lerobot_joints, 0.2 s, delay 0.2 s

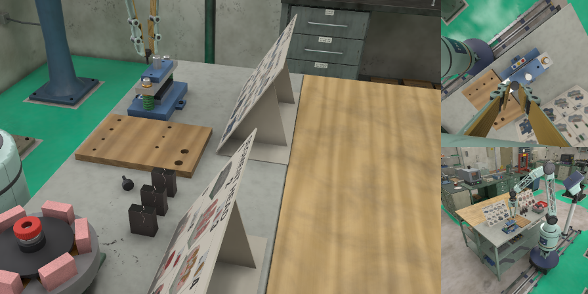R joints 46 8 124 -5 48 -89, 375 -388 1059, -5 -4 -100, 73 -69 0, 25. Torso joints 15. Base. Camera -727 -860 1515, 81 18 -56, 24 -97 2
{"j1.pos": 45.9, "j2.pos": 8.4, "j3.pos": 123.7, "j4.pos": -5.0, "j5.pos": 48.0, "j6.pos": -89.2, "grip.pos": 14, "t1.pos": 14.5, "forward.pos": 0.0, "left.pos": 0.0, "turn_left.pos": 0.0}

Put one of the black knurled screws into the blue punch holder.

{"j1.pos": 49.5, "j2.pos": 9.9, "j3.pos": 124.5, "j4.pos": -0.3, "j5.pos": 45.3, "j6.pos": -95.4, "grip.pos": 8, "t1.pos": 14.5, "forward.pos": 0.0, "left.pos": 0.0, "turn_left.pos": 0.0}
